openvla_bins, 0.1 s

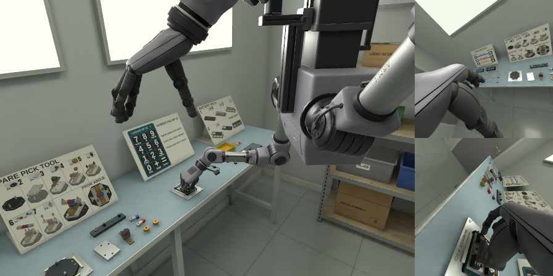R -104 266 1272, -29 80 53, -71 18 -68, 4, tips 16 32 108, 22 58 109, 5 45 63, -12 43 56, -28 40 51. L -85 -47 446, 3 92 39, 100 -2 -5, 96, tips 15 12 123, 26 -105 124, 5 -106 125, -16 -106 122, -40 -102 103. Base. Camera 759, -3 -92 -39

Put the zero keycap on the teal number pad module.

128 128 128 128 128 128 0 128 125 129 129 131 130 128 128 128 128 128 128 128 128 128 128 128 128 128 128 128 255 128 128 128 128 128 128 128 128 128 128 128 128 128 128 128 128 128 128
